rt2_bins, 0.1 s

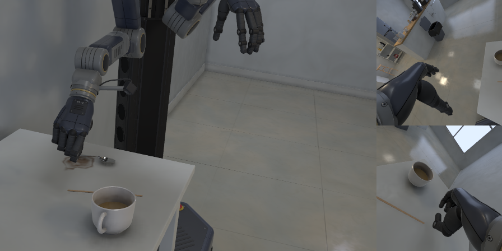R 361 -418 795, -1 -14 -99, 86 -51 7, 7, tips 17 31 106, 18 62 107, 6 44 73, -10 40 66, -21 39 60. L 422 -70 1076, 0 0 -100, -100 0 0, 96, tips 15 12 123, 21 -106 124, 4 -106 125, -13 -107 122, -28 -104 102. Camera 1261 -737 1292, -76 52 -38, 52 84 11

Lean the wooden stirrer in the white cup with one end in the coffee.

0 125 129 120 134 125 129 236 128 128 128 128 128 128 128 128 128 128 128 128 128 128 128 128 128 128 128 128 128 0 128 128 128 128 128 128 128 128 128 128 128 128 128 128 128
